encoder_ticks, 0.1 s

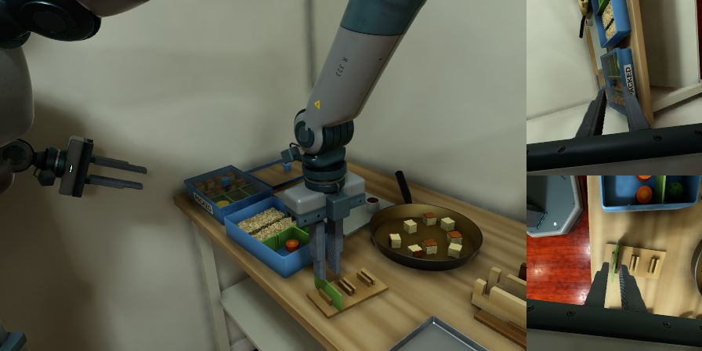R joints 47 111 -116 129 -135 32 9, 105 -570 80, 0 0 -100, 51 -86 0, 20. L joints -7 8 -42 130 21 -59 74, 375 -139 158, 42 -79 -44, -25 37 -89, 30. Torso joints 866. Base. Camera -441 -532 512, 91 10 -41, 7 -99 -9
2582,3313,728,3515,517,2411,2147,20,1969,2144,1566,3532,2285,1381,2891,30,866,0,0,2048

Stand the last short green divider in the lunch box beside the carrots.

2595,3292,704,3499,497,2407,2168,20,1970,2144,1566,3532,2285,1381,2891,30,866,0,0,2048
